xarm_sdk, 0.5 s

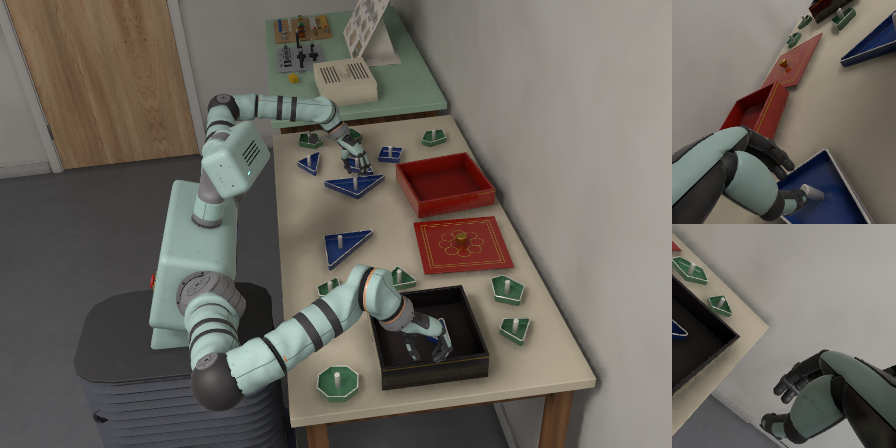R 527 -410 986, 0 0 -100, 99 -10 0, 22, tips 12 22 104, 18 57 105, 4 57 105. L 498 472 866, -1 0 -100, -84 55 1, 22, tips 13 -22 104, 18 -57 105, 4 -56 105. Base. Camera 341 -1302 1924, 4 82 -57, 99 -10 -7
right.set_servo_cartesian([527.4, -410.3, 986.3, -179.8, -0.1, 84.2])
right.set_gripper_position(230)
right.move_thumb(12.4, 22.3, 104.4)
right.move_index(17.7, 56.6, 105.0)
right.move_middle(3.9, 57.0, 105.3)
left.set_servo_cartesian([497.9, 471.8, 866.1, 179.7, 0.0, -123.3])
left.set_gripper_position(230)
left.move_thumb(12.9, -22.2, 104.0)
left.move_index(17.8, -56.7, 105.1)
left.move_middle(3.5, -56.5, 105.0)
base.move(0.0, 0.0, 0.0)

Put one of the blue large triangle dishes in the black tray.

right.set_servo_cartesian([527.4, -409.5, 986.3, -179.8, 0.0, 84.2])
right.move_thumb(12.5, 22.3, 104.4)
right.move_middle(3.9, 57.1, 105.3)
left.set_servo_cartesian([497.5, 473.9, 854.4, 180.1, 0.0, -122.8])
left.move_thumb(12.7, -22.0, 104.0)
left.move_index(17.7, -56.8, 105.1)
left.move_middle(3.5, -56.4, 105.0)
base.move(0.0, -0.1, 0.0)
